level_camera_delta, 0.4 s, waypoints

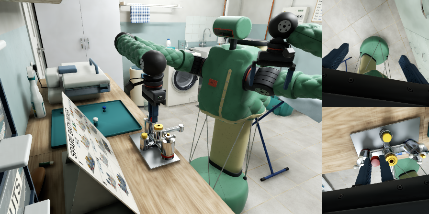R -22 353 687, 0 100 1, -44 -1 90, 19. L 416 228 743, 0 100 1, -96 0 29, 110. Base. Camera 1384, 1 41 91, 100 -2 0

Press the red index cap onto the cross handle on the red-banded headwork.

R557525477499501500481 L500500500500500500500 B500500500
